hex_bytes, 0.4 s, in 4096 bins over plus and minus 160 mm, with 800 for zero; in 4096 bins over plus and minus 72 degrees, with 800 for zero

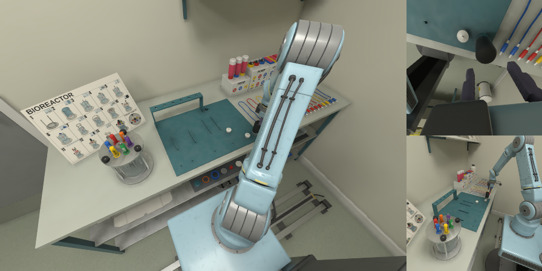R 288 579 554, 0 100 0, 55 0 83, 54. Base. Camera 711, 0 78 63, 100 0 0

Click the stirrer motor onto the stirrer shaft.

8A57FD9157F58087F23EA800800800
